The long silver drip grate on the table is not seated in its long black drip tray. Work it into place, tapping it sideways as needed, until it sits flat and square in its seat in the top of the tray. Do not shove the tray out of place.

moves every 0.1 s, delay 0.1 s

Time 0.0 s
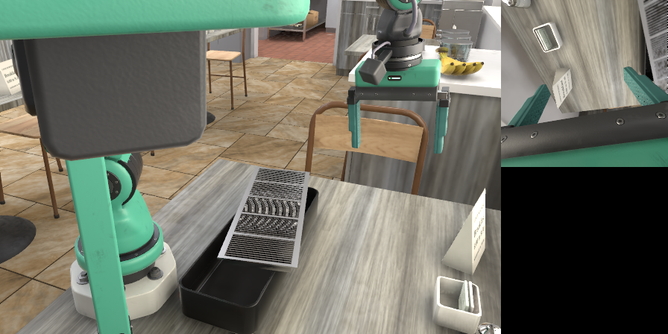C525 R557565402514599501411512543110

hold
R496502506500497499500
R491504516500492498500
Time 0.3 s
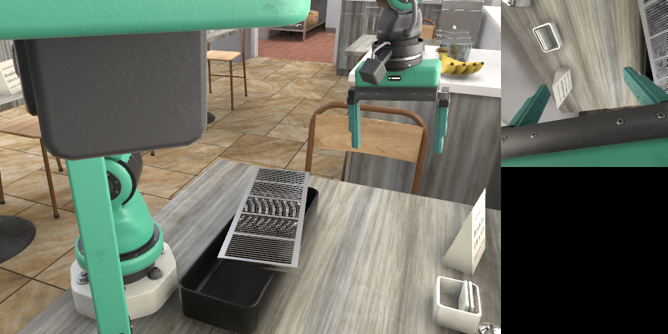C525 R557565402514599501411512543110

R482508531499485496500
R473512546499477494500
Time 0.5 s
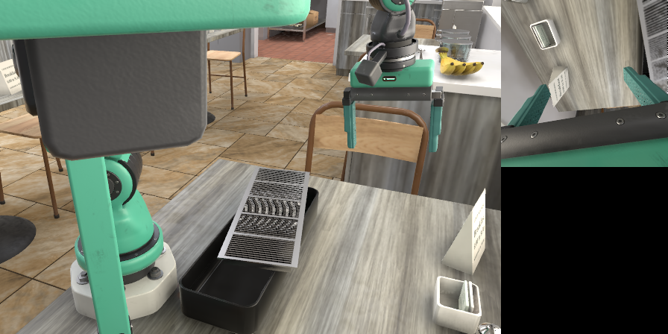C525 R555565405515599502409513538110

R466516559499471492500
R461518567499466491500
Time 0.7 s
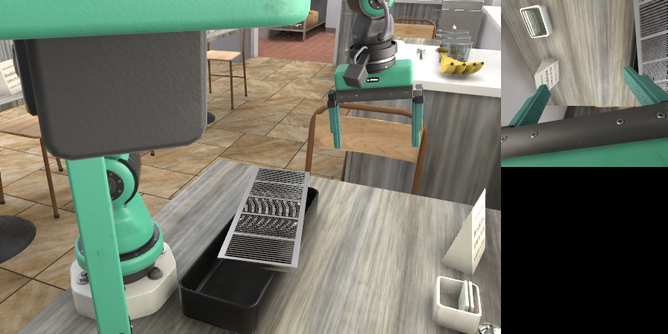C525 R551568413519598504405517525110

R458520571499464491500
R457521574500462491500
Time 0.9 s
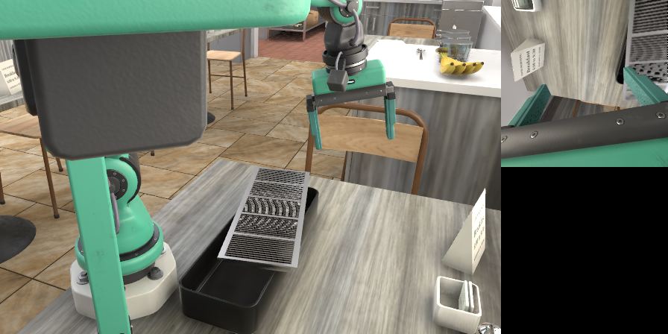C525 R544571424523597507403522506110

R456522575500462491500
R456522576501462490500
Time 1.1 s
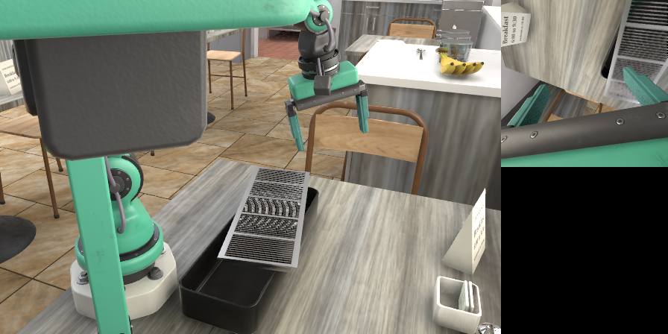C525 R537574436526596512405528484110

R455523575501462490500
R455524576502462490500
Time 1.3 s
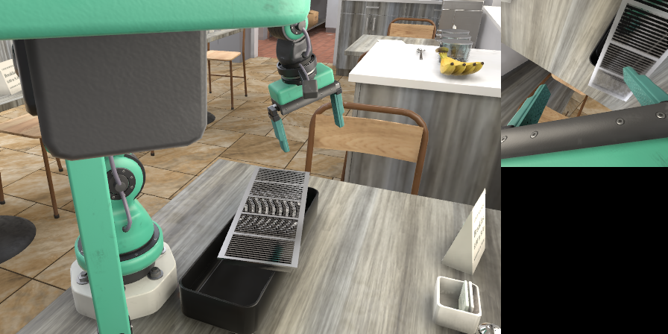C525 R530578448528594519413533464110

R454526575502463490500
R454528575502464490500
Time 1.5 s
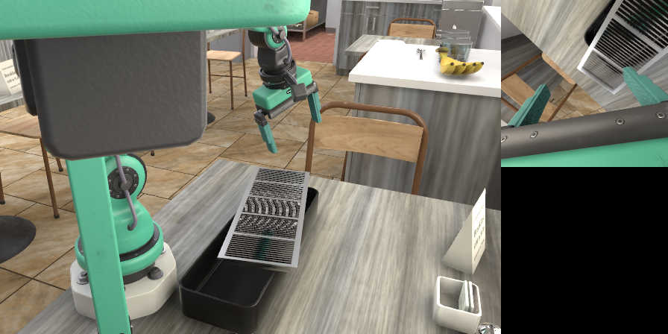C525 R523582460529592525425538446110

R455528572503467491500
R457529567503470491500
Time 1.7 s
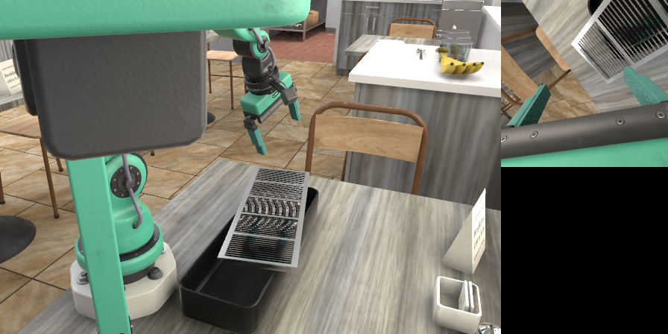C525 R515587472528590532440543432110

R464526555503475493500
R472521541502482494500
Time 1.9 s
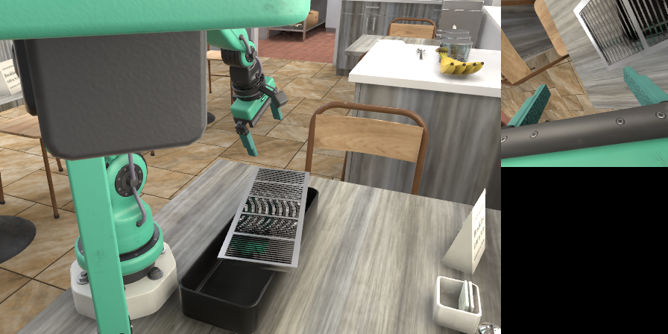C525 R509592482526588539455547424110

R482513527502489497500
R490507515
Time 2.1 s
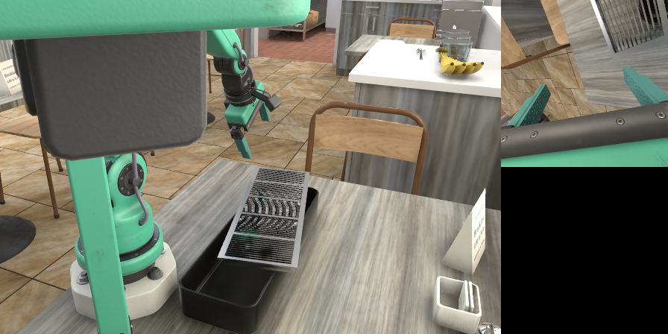C525 R504595488525587542464549420110

hold
hold
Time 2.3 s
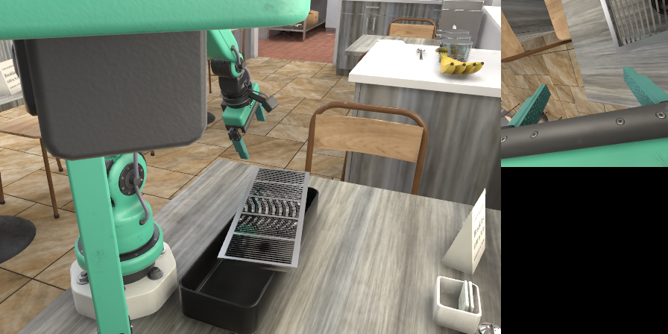C525 R503596491524587543467549420110

hold
hold
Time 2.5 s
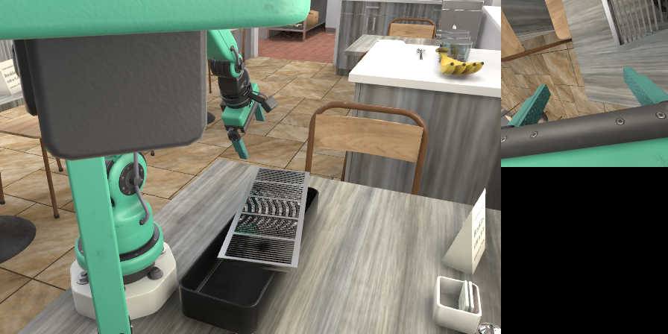C525 R503596491524587544467550420110

R501508499500500500500
R502517498
R505525496500500499500
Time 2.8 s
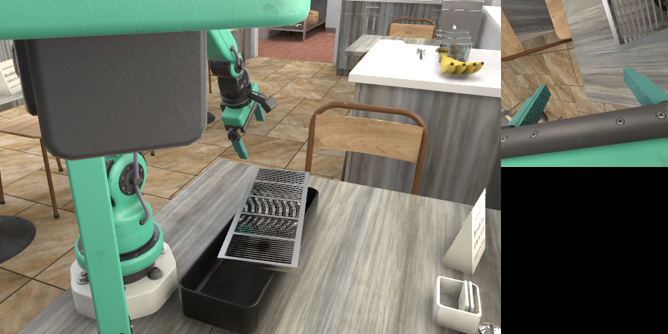C525 R503597491524587544467550420110

R508527495499500499500
R513521493499501498500
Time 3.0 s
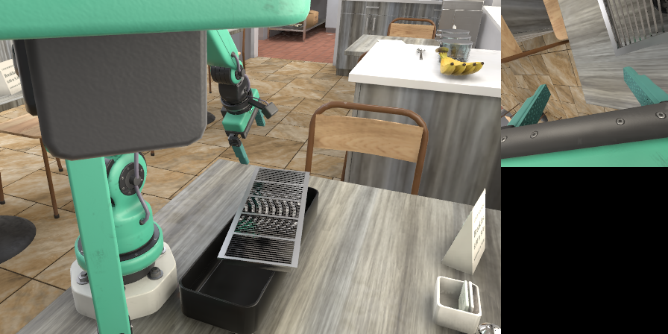C525 R503601491525587543467550420110

R517512492
R521504491499501498500
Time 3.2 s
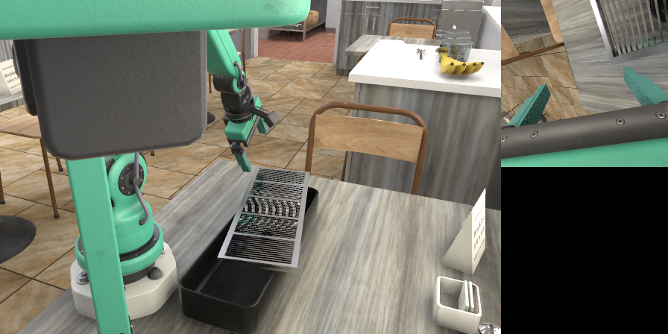C525 R505605490525587543467549419110

R521500491499501498500
R519500492499501498500
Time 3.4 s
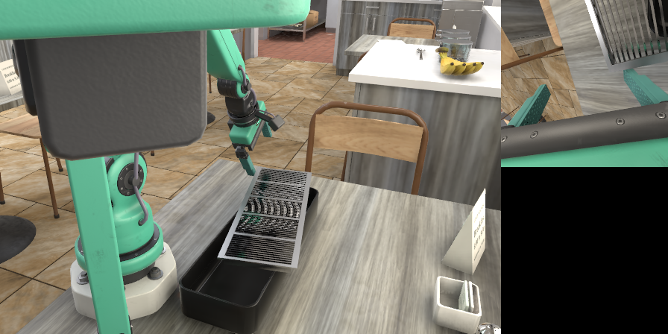C525 R508606488527587542467550420110

R516500493499501499500
hold
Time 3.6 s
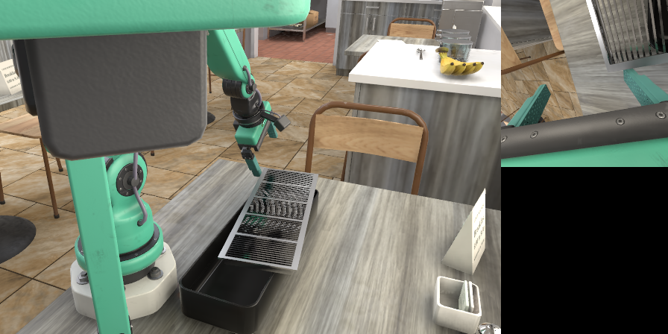C525 R511606487528586542467549419110

R505498497
R500486500
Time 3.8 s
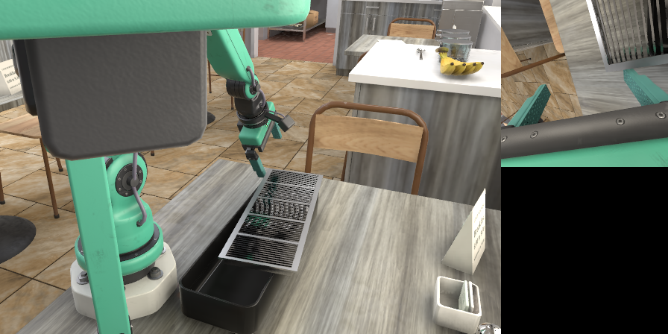C525 R514606486529587541467549419110

R498473499500499500500
R500468485497498499500
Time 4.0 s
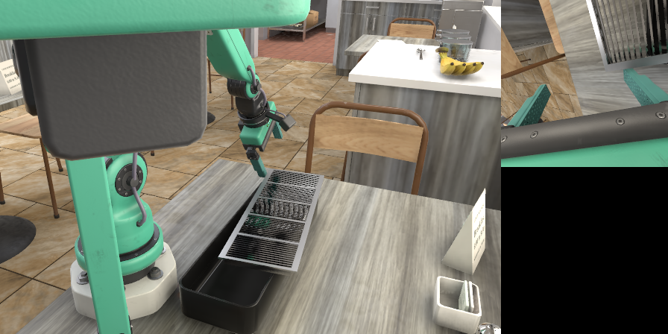C525 R514605486529587541467549419110

R504473467494497498500
R510485448491497498500
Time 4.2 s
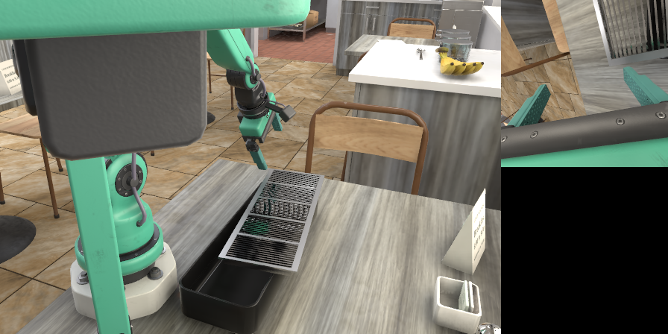C525 R514599485529587540468549419110

R515495436489497498500
R518502430488498499500
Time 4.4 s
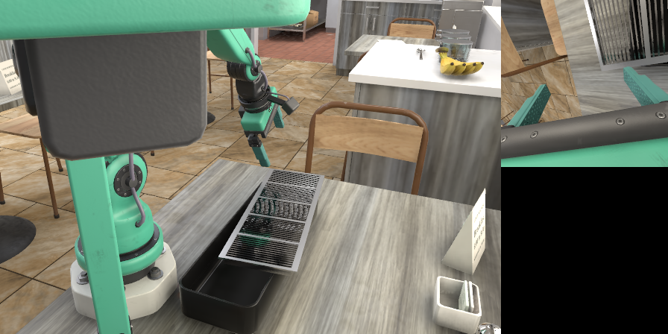C525 R515596477529588537470545416110

R519505427488499499500
R520506426488501500500
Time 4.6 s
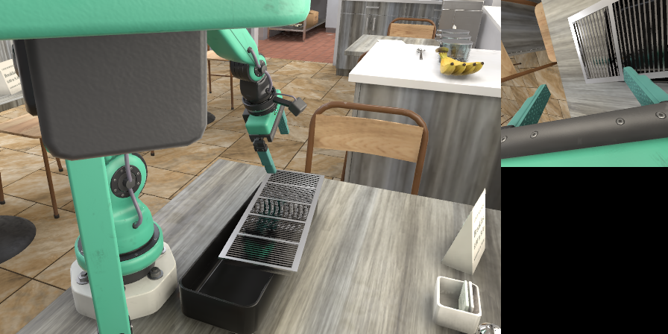C525 R518596466530590531472540413110

R520507426489502501500
R520508425489503502500
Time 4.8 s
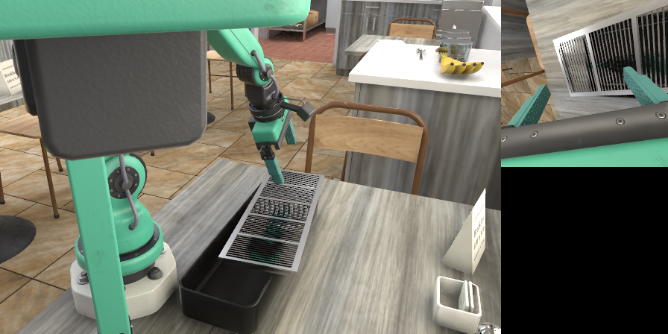C525 R521597454530592525472534410110

R520508425489503503500
R519508424490503504500
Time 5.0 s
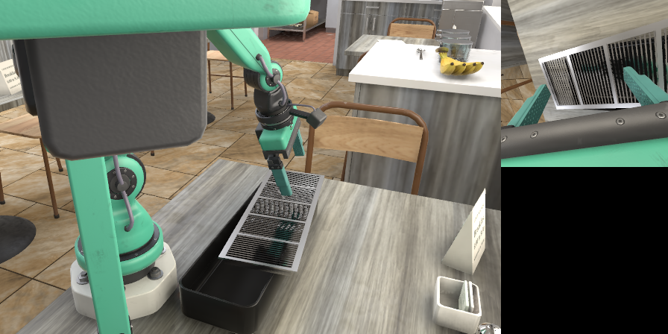C525 R524598442530594519471528409110

R519508425491504505500
R518508426492504505500
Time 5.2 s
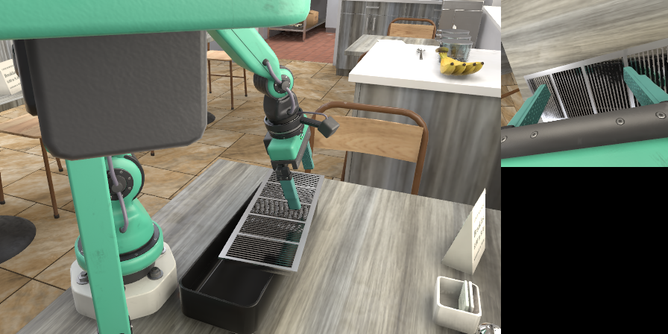C525 R527599430528595513469522408110

R517508429493504506500
R514507440495503505500
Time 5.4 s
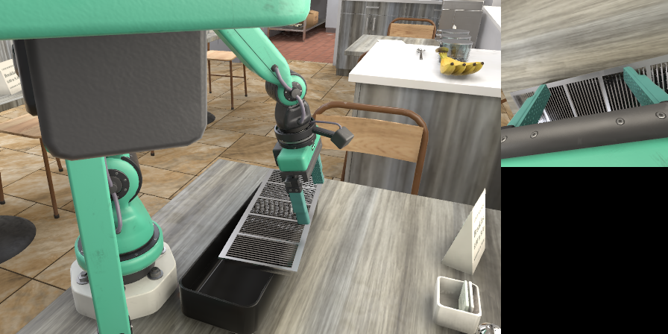C525 R531600419526596508466517407110

R511506454496502504500
R507504471
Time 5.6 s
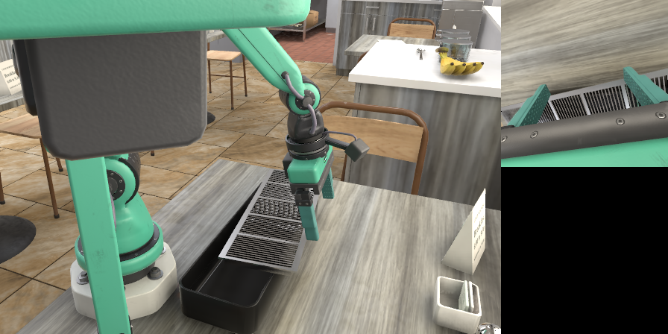C525 R533602408523597504464512408110

hold
hold
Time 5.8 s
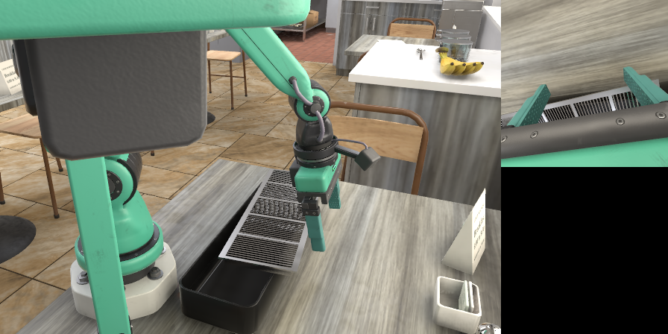C525 R534602403521598502463510408110

hold
hold
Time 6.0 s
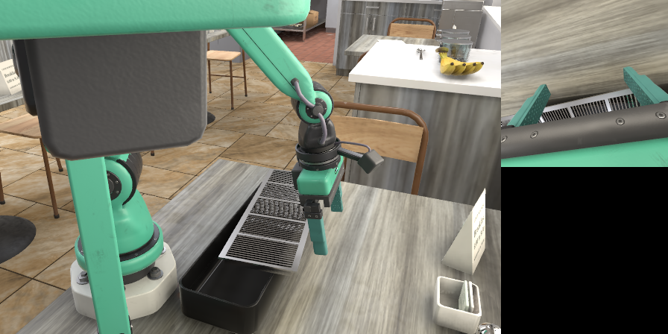C525 R535602401521598502463510408110

hold
R499508499
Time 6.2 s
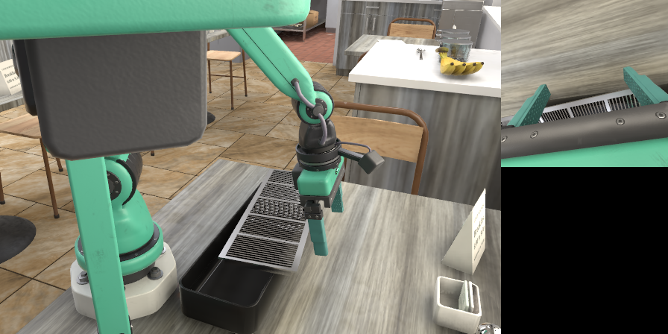C525 R535603401521598502463510408110

R497517499
R492523500500501500500
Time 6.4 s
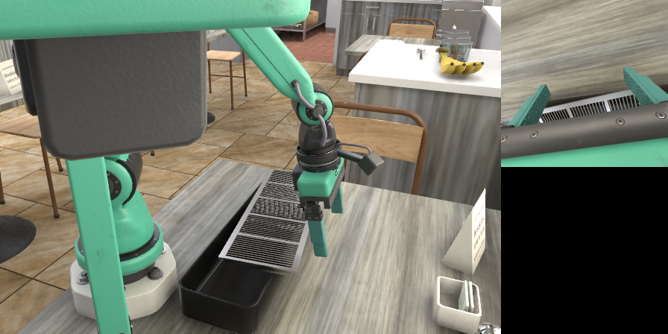C525 R535604401521598502463510408110

R488523502
R484516505
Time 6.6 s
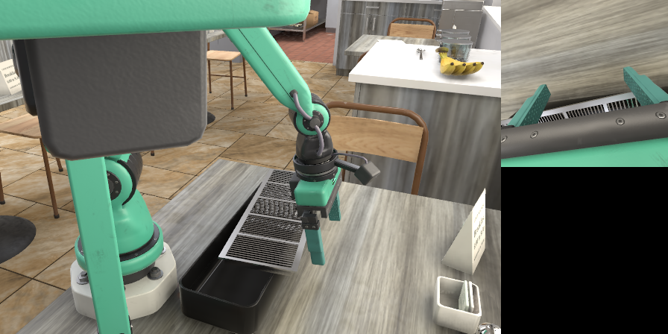C525 R533608401521598502462510408110

R481508507501500500500
R479502509
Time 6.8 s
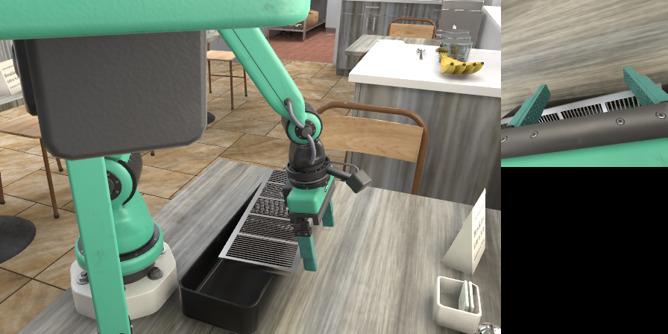C525 R531611402521598502462510408110

R479500509
R481500509
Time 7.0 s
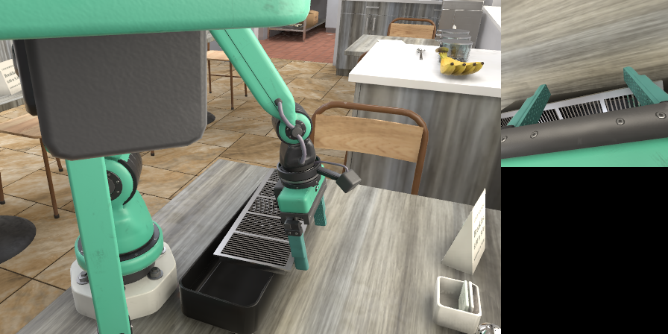C525 R527611403521598503462510408110

R485500507
R490500505
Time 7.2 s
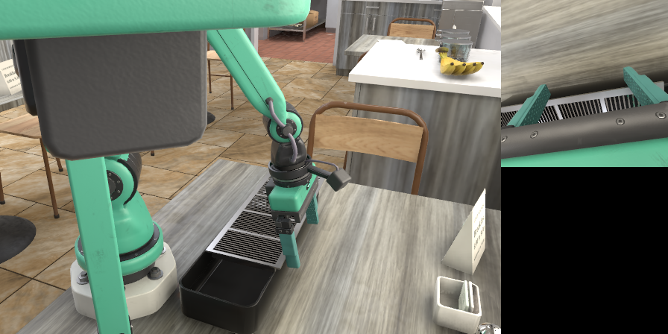C525 R524611404521598503462511408110

R496500503500500500500
hold
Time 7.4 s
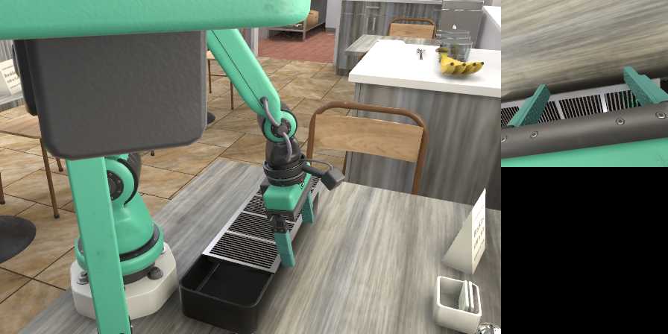C525 R522611405521598503462511408110

R500498500
R502488499500501500500
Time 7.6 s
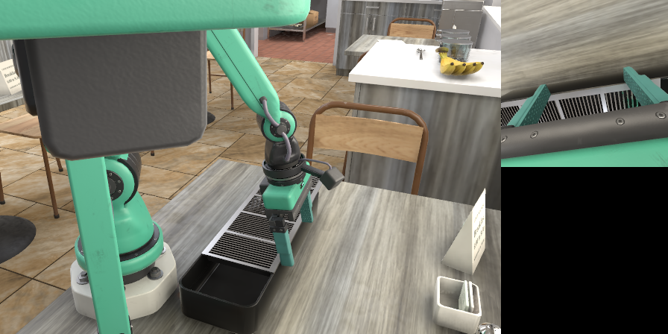C525 R522611405521598503462511408110

R504476501500501501500
R505470513500501506500
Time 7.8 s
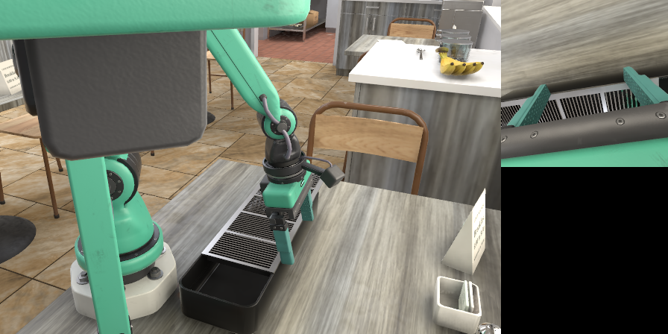C525 R523609405521598503462511408110

R504471529500500511500
R502479544498499517500
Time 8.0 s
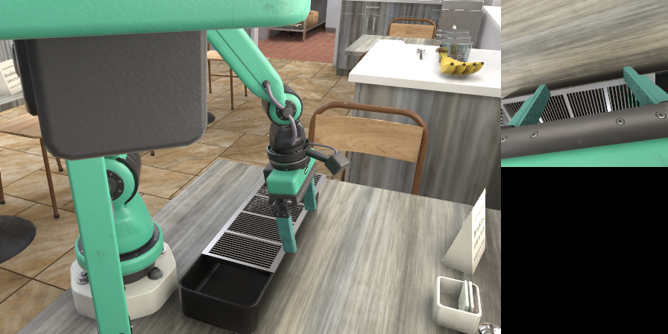C525 R523603407517598503461510408110

R500487554496499520500
R499493558494500521500
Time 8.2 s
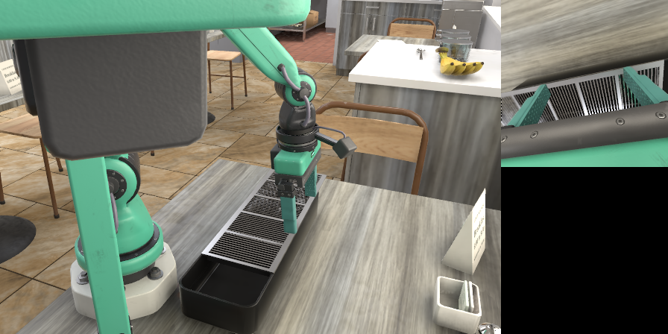C525 R524600415508600502461505408110

R499495559491501520500
R500496558489502519500
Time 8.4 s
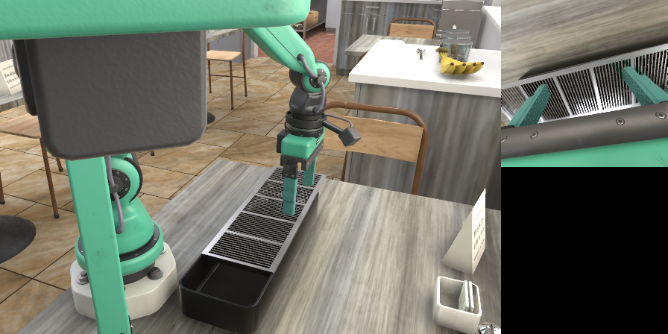C525 R523599425495600498461496408110

R500496556487503517500
R501496554485503516500
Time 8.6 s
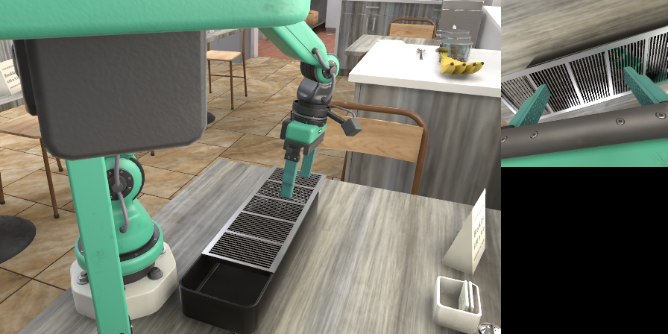C525 R523598435484598491460486409110

R501497553484504514500
R502497552483504513500
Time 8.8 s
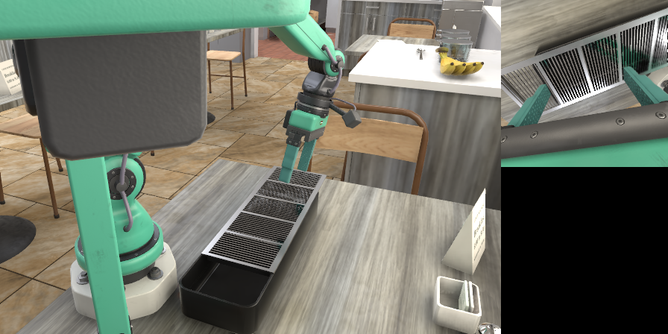C525 R523597445475595483461474412110

R502498550482505511500
R503497547482505510500
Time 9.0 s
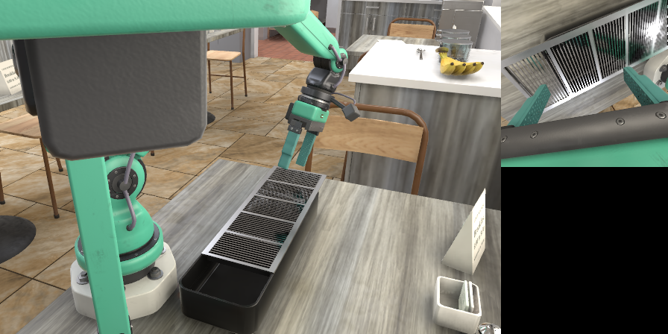C525 R523596454468591474461462416110

R503498544482505508500
R502498535485504506500
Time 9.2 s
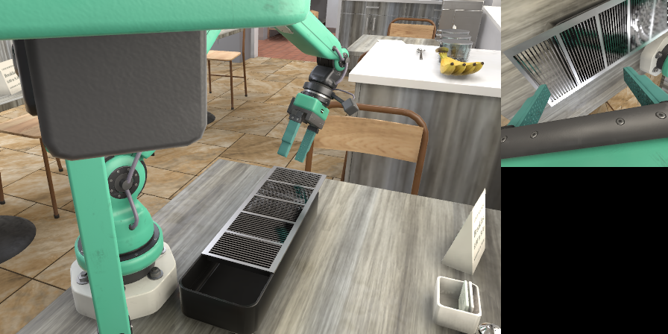C525 R523596462462586465461451422110

R502499526489503504500
R501500514
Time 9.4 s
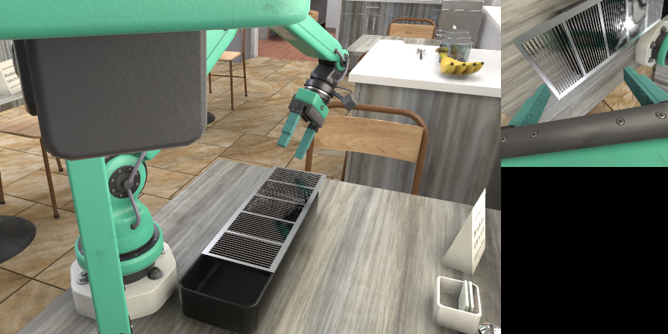C525 R523595468458581458461443428110

R501500506
hold
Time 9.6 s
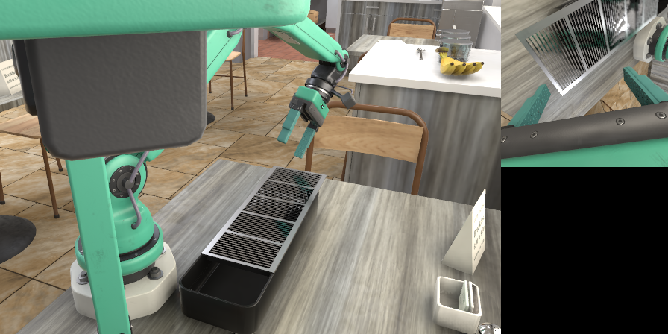C525 R523595470457579456461440431110

R501500500500500500500
hold
hold
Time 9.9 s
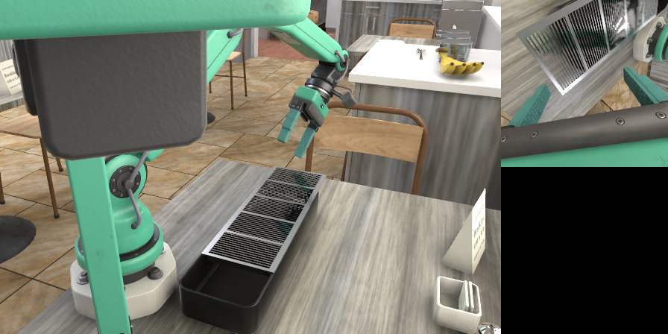C525 R523595471457579456461440431110

R500509499
R500519498
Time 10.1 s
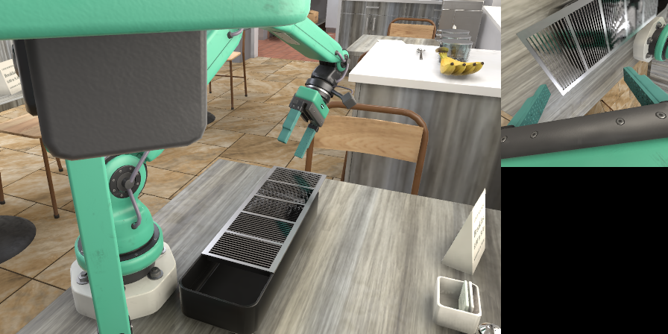C525 R523595471457579456461440431110

R499531496
R498535494
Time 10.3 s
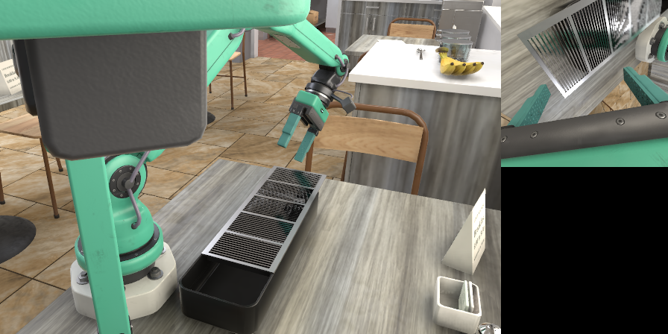C525 R523599470457579456461440431110

R496530489501500501500
R494519484
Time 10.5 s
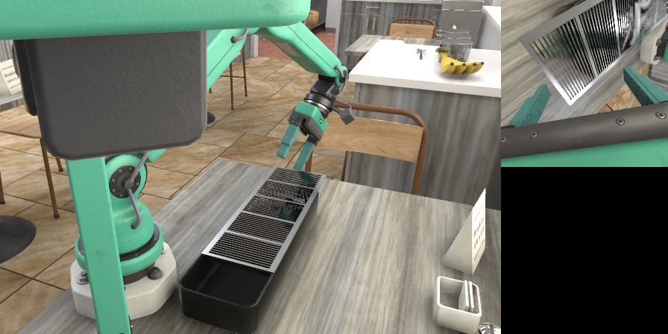C525 R523605469457579456461440431110

R492509480501501501500
R490503478501501501500
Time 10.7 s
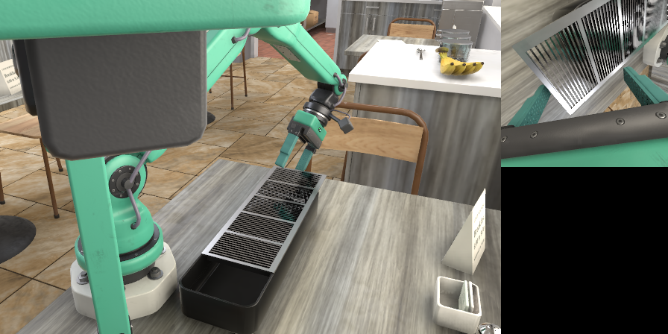C525 R522608466456579457461440430110

R489501477501501501500
R489500477501501501500
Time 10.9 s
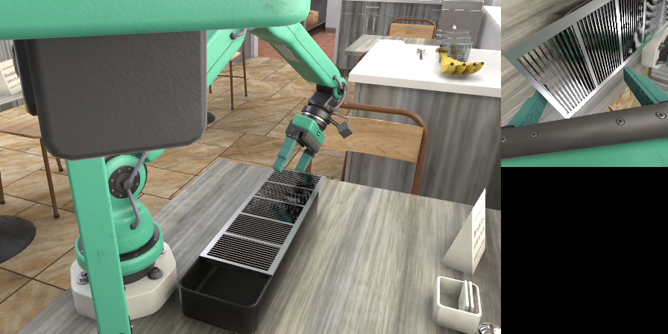C525 R520609462455579457461440430110

R490500479501501501500
R492499482
